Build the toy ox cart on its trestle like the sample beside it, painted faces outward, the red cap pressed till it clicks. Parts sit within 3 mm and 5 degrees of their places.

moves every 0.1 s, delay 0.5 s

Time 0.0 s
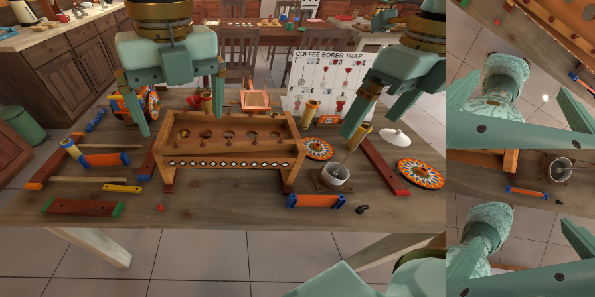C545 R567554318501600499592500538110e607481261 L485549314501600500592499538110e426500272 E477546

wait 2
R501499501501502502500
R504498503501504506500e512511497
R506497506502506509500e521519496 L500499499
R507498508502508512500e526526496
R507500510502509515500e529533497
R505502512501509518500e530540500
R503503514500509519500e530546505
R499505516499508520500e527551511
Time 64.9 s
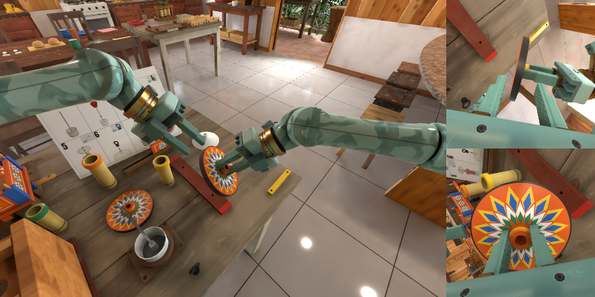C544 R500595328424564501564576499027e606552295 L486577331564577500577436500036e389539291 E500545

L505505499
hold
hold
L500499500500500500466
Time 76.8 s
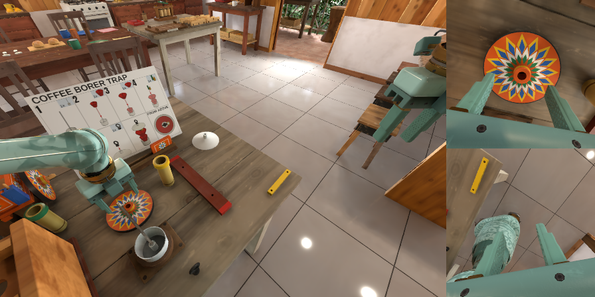C544 R584562320500600500600500499044e629522266 L428623321500600499567500575072e376543277 E500545

hold
hold
L500500500500500500460
L500500500500500500460
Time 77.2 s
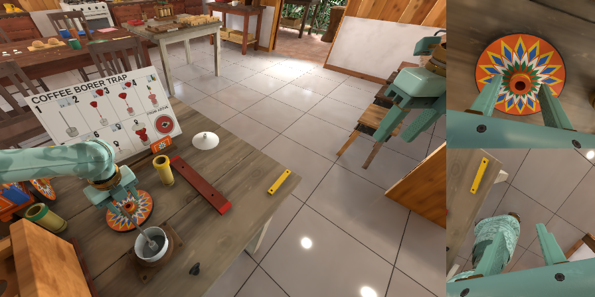C544 R584562320500600500600500499044e629522266 L428632322500600500567500575052e377547278 E500545

L500500499500500500460
L500500499500500500472
hold
hold
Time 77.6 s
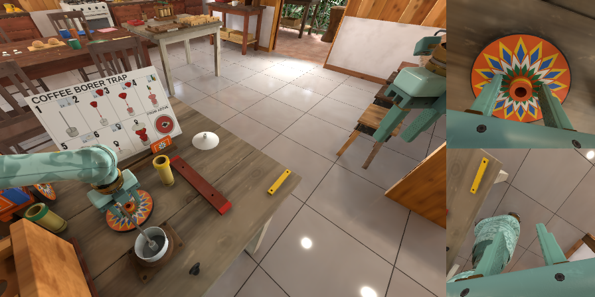C544 R584562320500600500600500500044e629522266 L428635321500600500566500575052e378549279 E500545

hold
hold
L500488500
L500475500
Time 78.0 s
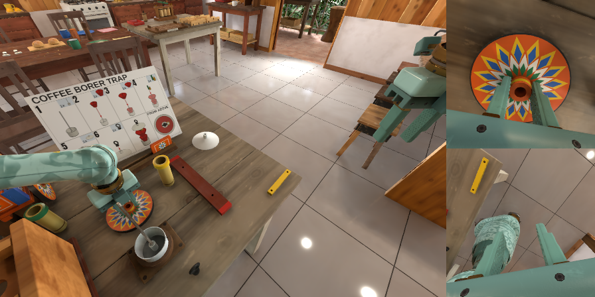C544 R584562320500600500600500500044e629522266 L428635321500600500567500575027e378549279 E500545

L500470499
L500470499
L500468500500501500500
L500464500500503500500
L502458500500506500500
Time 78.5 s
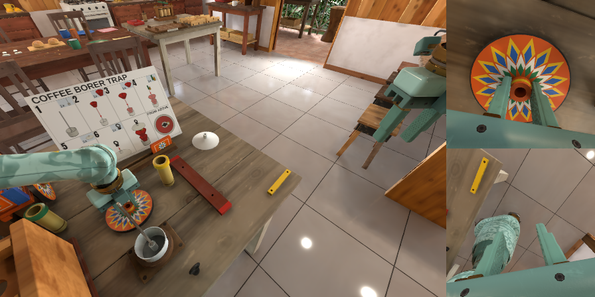C545 R584562320500600500600500500044e629522265 L428633321500600500567500575027e378548278 E500545

L506454500500508500500
L517456502500512500500e507478508
L529461504499515500500
R501500500 L537468505499516500500
